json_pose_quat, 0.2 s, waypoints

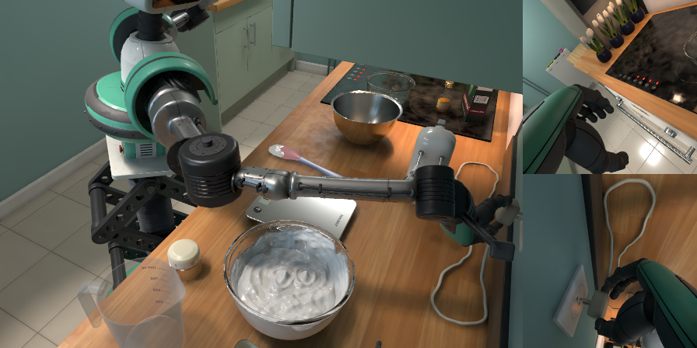R 507 -696 169, 99 12 -5, -6 10 -99, 35, tips 14 20 124, 25 70 126, 7 70 126, -10 41 58, -21 41 53. L 522 221 248, 17 4 -99, -95 -27 -17, 60, tips 15 -9 124, 21 -84 126, 4 -84 126, -12 -85 122, -27 -87 109. Base. Camera -52 -1015 632, 29 74 -61, 93 -36 0
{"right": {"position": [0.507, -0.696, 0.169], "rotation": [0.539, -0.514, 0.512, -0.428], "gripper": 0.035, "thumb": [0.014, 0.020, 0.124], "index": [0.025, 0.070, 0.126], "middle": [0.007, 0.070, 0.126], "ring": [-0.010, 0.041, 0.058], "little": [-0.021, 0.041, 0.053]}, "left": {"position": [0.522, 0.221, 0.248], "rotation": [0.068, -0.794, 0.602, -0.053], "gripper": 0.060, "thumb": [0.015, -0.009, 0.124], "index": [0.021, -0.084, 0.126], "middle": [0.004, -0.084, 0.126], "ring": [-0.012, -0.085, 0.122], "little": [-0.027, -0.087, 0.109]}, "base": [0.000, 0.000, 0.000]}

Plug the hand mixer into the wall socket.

{"right": {"position": [0.505, -0.696, 0.168], "rotation": [0.564, -0.491, 0.490, -0.448], "gripper": 0.020, "thumb": [0.016, 0.034, 0.122], "index": [0.023, 0.061, 0.124], "middle": [0.006, 0.062, 0.123], "ring": [-0.010, 0.042, 0.056], "little": [-0.021, 0.042, 0.051]}, "left": {"position": [0.522, 0.221, 0.249], "index": [0.021, -0.085, 0.126], "little": [-0.027, -0.086, 0.109]}}
